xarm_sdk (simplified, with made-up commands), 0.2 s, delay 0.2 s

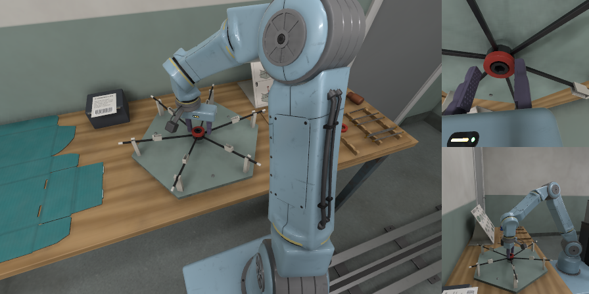R 502 87 810, 2 0 -100, 49 87 1, 50. Base. Camera 14 159 1268, 63 -22 -75, -33 -95 0
arm.set_servo_cartesian([501.6, 87.2, 810.2, 179.5, 0.8, 150.6])
arm.set_gripper_position(587)
base.move(0.0, 0.0, 0.0)

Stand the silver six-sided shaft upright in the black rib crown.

arm.set_servo_cartesian([499.9, 59.2, 842.5, 179.4, 1.8, 159.1])
base.move(0.0, -0.2, 0.0)
